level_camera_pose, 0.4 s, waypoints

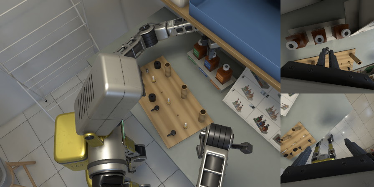R 113 840 202, 0 100 0, 12 0 -99, 110. L 203 1023 736, 1 99 -15, 13 -15 -98, 12. Base. Camera 2049, -11 88 47, 99 13 0
R528710301500600500512500401110 L551756434501599485513485402012 B500500500

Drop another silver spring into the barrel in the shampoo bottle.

L556755442505599485527485405000
